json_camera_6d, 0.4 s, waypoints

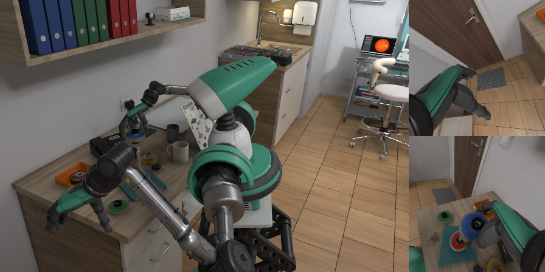R -298 -9 1433, 3 99 13, -98 6 -19, 82, tips 15 0 125, 24 96 126, 6 97 125, -10 43 56, -22 42 51. L -279 205 767, -3 89 46, 99 9 -12, 96, tips 15 12 123, 21 -106 124, 4 -106 125, -13 -107 122, -28 -104 102. Base. Camera 914, 3 -89 -46
{"right": {"position": [-0.298, -0.009, 1.433], "rotation": [0.192, 0.119, -0.974, -0.981, 0.058, -0.187], "gripper": 0.082, "thumb": [0.015, 0.000, 0.125], "index": [0.024, 0.096, 0.126], "middle": [0.006, 0.097, 0.125], "ring": [-0.010, 0.043, 0.056], "little": [-0.022, 0.042, 0.051]}, "left": {"position": [-0.279, 0.205, 0.767], "rotation": [0.152, -0.450, 0.880, 0.988, 0.094, -0.123], "gripper": 0.096, "thumb": [0.015, 0.012, 0.123], "index": [0.021, -0.106, 0.124], "middle": [0.004, -0.106, 0.125], "ring": [-0.013, -0.107, 0.122], "little": [-0.028, -0.104, 0.102]}, "base": [0.000, 0.000, 0.000]}

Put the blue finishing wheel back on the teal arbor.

{"right": {"position": [-0.282, 0.002, 1.407], "rotation": [0.199, 0.118, -0.973, -0.979, 0.061, -0.193], "gripper": 0.067, "thumb": [0.016, 0.032, 0.124], "index": [0.022, 0.080, 0.127], "middle": [0.006, 0.079, 0.125], "ring": [-0.010, 0.043, 0.056], "little": [-0.021, 0.041, 0.052]}, "left": {"position": [-0.279, 0.205, 0.767], "rotation": [0.152, -0.450, 0.880, 0.988, 0.095, -0.122], "gripper": 0.096, "thumb": [0.015, 0.012, 0.123], "index": [0.021, -0.106, 0.124], "middle": [0.004, -0.106, 0.125], "ring": [-0.013, -0.107, 0.122], "little": [-0.028, -0.104, 0.102]}, "base": [0.000, 0.000, 0.000]}
